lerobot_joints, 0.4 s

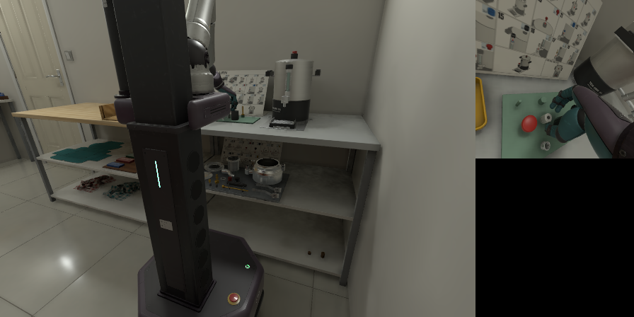R joints -15 43 9 102 -73 39 121, 569 101 841, 0 0 -100, 77 -64 0, 31, tips 15 24 125, 23 70 125, 6 70 126, -10 40 66, -21 39 59. Torso joints 664. Base. Camera -598 -419 1044, 86 35 -37, 37 -93 -2
{"j1.pos": -14.7, "j2.pos": 43.5, "j3.pos": 8.7, "j4.pos": 101.6, "j5.pos": -72.9, "j6.pos": 39.2, "j7.pos": 120.9, "grip.pos": 32, "thumb_x.pos": 14.6, "thumb_y.pos": 24.0, "thumb_z.pos": 124.8, "index_x.pos": 23.3, "index_y.pos": 70.0, "index_z.pos": 125.2, "middle_x.pos": 5.8, "middle_y.pos": 69.9, "middle_z.pos": 125.6, "ring_x.pos": -9.8, "ring_y.pos": 40.2, "ring_z.pos": 66.1, "little_x.pos": -21.4, "little_y.pos": 39.1, "little_z.pos": 59.5, "t1.pos": 663.8, "forward.pos": 0.0, "left.pos": 0.0, "turn_left.pos": 0.0}

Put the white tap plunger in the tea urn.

{"j1.pos": -15.6, "j2.pos": 45.6, "j3.pos": 7.4, "j4.pos": 101.4, "j5.pos": -74.8, "j6.pos": 38.0, "j7.pos": 123.6, "grip.pos": 12, "thumb_x.pos": 14.6, "thumb_y.pos": 35.8, "thumb_z.pos": 124.3, "index_x.pos": 23.4, "index_y.pos": 62.7, "index_z.pos": 125.2, "middle_x.pos": 5.8, "middle_y.pos": 60.1, "middle_z.pos": 125.0, "ring_x.pos": -9.9, "ring_y.pos": 40.5, "ring_z.pos": 66.5, "little_x.pos": -21.1, "little_y.pos": 39.1, "little_z.pos": 60.1, "t1.pos": 663.8, "forward.pos": 0.1, "left.pos": -0.1, "turn_left.pos": 0.0}
